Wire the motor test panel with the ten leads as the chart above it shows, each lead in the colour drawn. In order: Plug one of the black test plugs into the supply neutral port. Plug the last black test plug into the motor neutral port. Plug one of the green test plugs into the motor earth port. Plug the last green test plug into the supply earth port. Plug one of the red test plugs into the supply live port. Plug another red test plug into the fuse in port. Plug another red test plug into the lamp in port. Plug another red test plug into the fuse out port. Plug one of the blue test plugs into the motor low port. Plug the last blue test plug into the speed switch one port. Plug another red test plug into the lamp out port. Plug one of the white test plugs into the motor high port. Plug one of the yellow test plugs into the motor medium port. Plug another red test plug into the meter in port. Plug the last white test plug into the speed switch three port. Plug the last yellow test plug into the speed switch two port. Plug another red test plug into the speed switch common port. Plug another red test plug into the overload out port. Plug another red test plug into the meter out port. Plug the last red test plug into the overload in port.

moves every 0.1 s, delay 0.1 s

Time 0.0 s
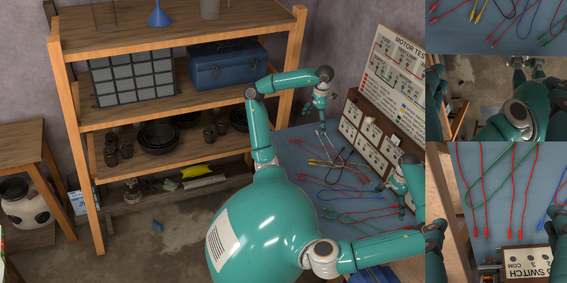C542 R683799490501600500473500596126t500425646i512574647m488574647e672751417 L610748562500600501527501404126t500575645i512426647m488426647e546723578

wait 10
R500497500e501502500 L499497500
R500490500e503506502 L499491500e501496505
R499482500500500499500e503503503 L498483499500500499500e502489507
R499475500e500496504 L498477499e500482504
R499470500500500499500e498491505 L498471499500500499500e499476499
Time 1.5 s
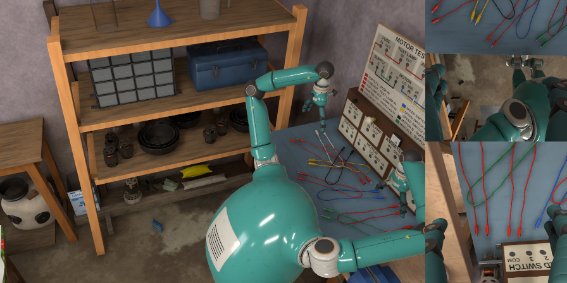C542 R682792491502600500473500596126t500425646i512574647m488574647e672752419 L610741562501600501527501404126t500575645i512426647m488426647e546718579

R500473499e496488504 L498474500e497475497
R500476500e495485503 L499477500e496475497
R500478500500500499500e494484502 L499479500501500499500e495474496
R499479500e492484502 L499479500e493473495
R499479500e491483502 L499479499e493472494
